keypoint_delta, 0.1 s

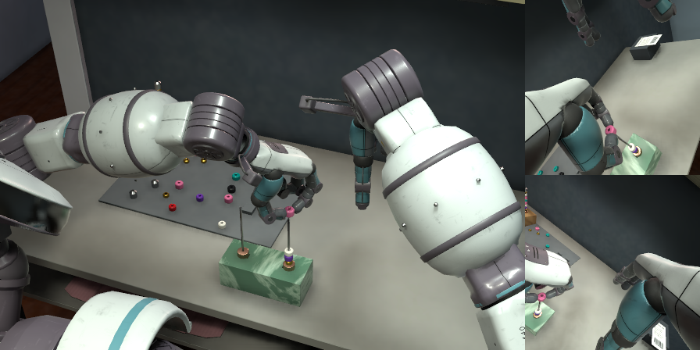R 150 765 992, 0 100 0, 26 0 96, 119, tips 21 -14 152, 30 130 154, 6 130 155. L 20 889 1033, 2 100 1, -82 2 -57, 3, tips 25 -41 133, 27 -75 135, 9 -55 81. Base. Camera 1071, -2 61 79, 100 3 0

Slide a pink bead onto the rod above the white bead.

R500500500t500500500i500500500 L500503499503500503496500498t499497499i501503499m500500500 B500500500
